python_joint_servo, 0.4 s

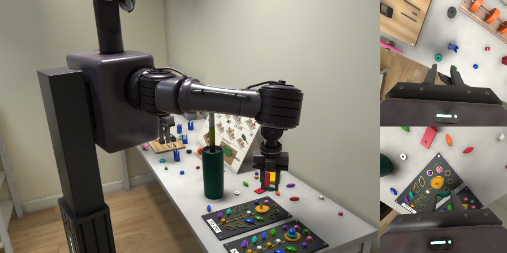R joints 86 68 -103 110 -75 -7 94, 413 -316 909, 0 0 -100, 60 -80 0, 33. L joints 99 66 -117 121 -72 -6 -29, 378 276 918, 0 0 -100, 15 -99 0, 34. Torso joints 780. Base. Camera -333 -903 1460, 56 76 -33, 79 -60 -5
right.servo_j([1.507, 1.190, -1.791, 1.924, -1.313, -0.122, 1.643])
right.gripper.move(0.033)
left.servo_j([1.722, 1.154, -2.035, 2.106, -1.252, -0.111, -0.505])
left.gripper.move(0.034)
torso.move(0.780)
base.move(0.000, 0.000, 0.000)

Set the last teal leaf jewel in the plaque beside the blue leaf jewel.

right.servo_j([1.391, 1.365, -1.817, 2.203, -1.247, -0.275, 1.851])
right.gripper.move(0.000)
left.servo_j([1.721, 1.151, -2.035, 2.103, -1.251, -0.110, -0.506])
